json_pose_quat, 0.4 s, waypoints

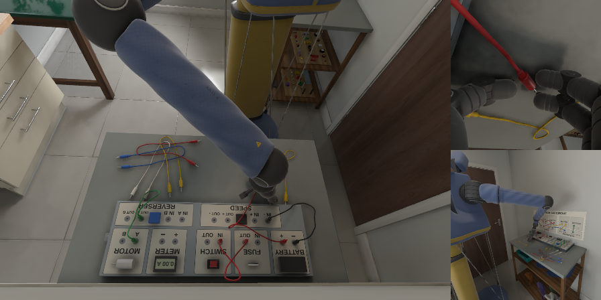R 683 -219 7, -27 28 -92, -93 -34 16, 20, tips 0 -22 158, 15 20 160, -15 21 160. Base. Camera 961 -482 793, -49 17 -86, 21 97 8
{"arm": {"position": [0.683, -0.219, 0.007], "rotation": [0.036, -0.795, 0.573, 0.194], "gripper": 0.020, "thumb": [0.000, -0.022, 0.158], "index": [0.015, 0.020, 0.160], "middle": [-0.015, 0.021, 0.160]}, "base": [0.000, 0.000, 0.000]}

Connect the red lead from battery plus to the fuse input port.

{"arm": {"position": [0.683, -0.219, 0.006], "gripper": 0.006, "thumb": [0.000, -0.016, 0.158], "index": [0.015, 0.012, 0.160], "middle": [-0.015, 0.012, 0.160]}, "base": [0.000, 0.000, -0.001]}
